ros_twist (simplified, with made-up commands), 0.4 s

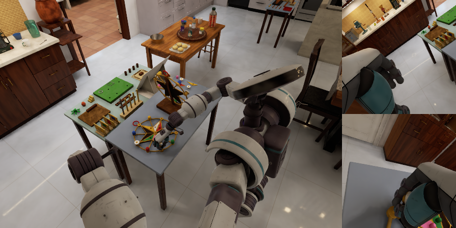R 553 54 845, 0 5 -100, 48 88 4, 0, tips 24 57 147, 33 69 152, 9 66 150. L 464 582 1334, 4 0 -100, -100 0 -4, 50, tips 21 -23 153, 34 -93 155, 9 -93 155. Base. Camera -61 690 2085, 44 -54 -71, -79 -62 -2

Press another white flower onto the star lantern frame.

right_twist: {linear: {x: -0.006, y: 0.072, z: 0.027}, angular: {x: -0.03, y: -0.04, z: 0.00}}
right_gripper: {position: 0.000}
right_thumb: {thumb_x: -0.004, thumb_y: -0.026, thumb_z: 0.015}
right_index: {index_x: 0.003, index_y: 0.010, index_z: 0.008}
right_middle: {middle_x: 0.001, middle_y: 0.007, middle_z: 0.009}
left_twist: {linear: {x: 0.000, y: 0.000, z: 0.000}, angular: {x: 0.00, y: 0.00, z: 0.00}}
left_gripper: {position: 0.051}
left_thumb: {thumb_x: 0.000, thumb_y: 0.000, thumb_z: 0.000}
left_index: {index_x: 0.000, index_y: 0.000, index_z: 0.000}
left_middle: {middle_x: 0.000, middle_y: 0.000, middle_z: 0.000}
cmd_vel: {linear: {x: 0.000, y: 0.000}, angular: {z: 0.000}}
